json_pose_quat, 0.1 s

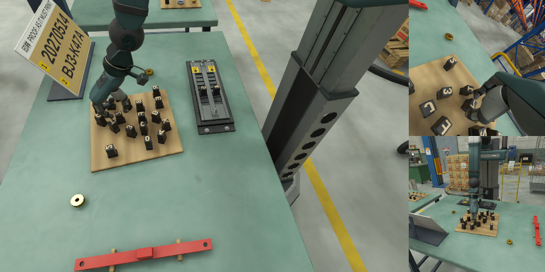R 622 55 54, -14 -8 -99, 97 17 -16, 16, tips 15 25 125, 15 69 125, 6 43 74. Base. Camera 508 550 555, -18 -57 -80, -97 25 4
{"arm": {"position": [0.622, 0.055, 0.054], "rotation": [0.029, -0.640, -0.764, 0.078], "gripper": 0.016, "thumb": [0.015, 0.025, 0.125], "index": [0.015, 0.069, 0.125], "middle": [0.006, 0.043, 0.074]}, "base": [0.000, 0.000, 0.000]}

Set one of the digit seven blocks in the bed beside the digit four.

{"arm": {"position": [0.621, 0.054, 0.047], "rotation": [0.029, -0.640, -0.764, 0.077], "gripper": 0.007, "thumb": [0.015, 0.032, 0.125], "index": [0.015, 0.064, 0.125]}}
